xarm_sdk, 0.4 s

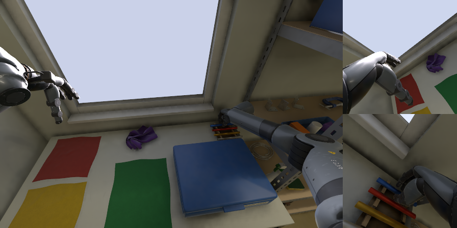R 719 -414 847, 1 0 -100, 100 -1 1, 21, tips 17 28 123, 25 66 125, 6 66 125, -14 67 121. L 541 273 1197, 0 0 -100, -100 0 0, 96, tips 17 13 122, 29 -106 123, 6 -107 125, -18 -107 121. Base. Head -8 42. Camera 133 -12 1495, 74 -10 -67, -14 -99 0
right.set_servo_cartesian([718.9, -414.0, 846.6, 179.4, -0.2, 89.4])
right.set_gripper_position(188)
right.move_thumb(16.9, 28.2, 123.4)
right.move_index(25.2, 66.0, 124.8)
right.move_middle(5.6, 65.8, 124.6)
right.move_ring(-14.3, 66.5, 120.5)
left.set_servo_cartesian([541.3, 272.9, 1197.4, 180.0, 0.0, -90.0])
left.set_gripper_position(850)
left.move_thumb(16.9, 12.6, 122.0)
left.move_index(29.1, -106.0, 123.5)
left.move_middle(5.6, -106.9, 124.6)
left.move_ring(-18.0, -107.0, 121.0)
base.move(0.0, 0.0, 0.0)
head.move(-8.0, 42.0)

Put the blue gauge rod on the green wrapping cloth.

right.set_servo_cartesian([719.9, -413.9, 836.4, 179.4, -0.2, 88.9])
right.set_gripper_position(190)
right.move_thumb(17.0, 27.8, 123.4)
right.move_index(25.1, 65.7, 124.3)
right.move_ring(-14.4, 66.4, 120.5)
left.set_servo_cartesian([541.6, 273.0, 1197.3, 180.0, 0.0, -90.0])
base.move(-0.1, 0.0, 0.0)
